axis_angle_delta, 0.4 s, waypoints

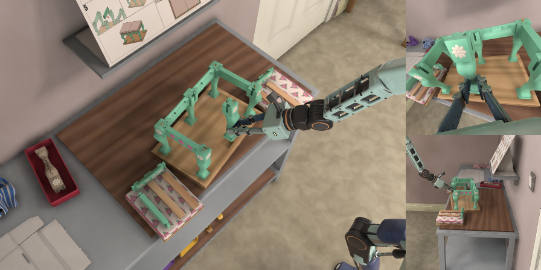R 677 12 914, 77 25 -59, 28 -96 -4, 19. Base. Camera 398 631 1966, 28 -44 -85, -82 -57 2

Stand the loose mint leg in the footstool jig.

position: 0.4 0.0 -3.9; rotation: -0.63 0.08 0.77 2.5; gripper: 0.0
base: 0.0 0.0 0.0
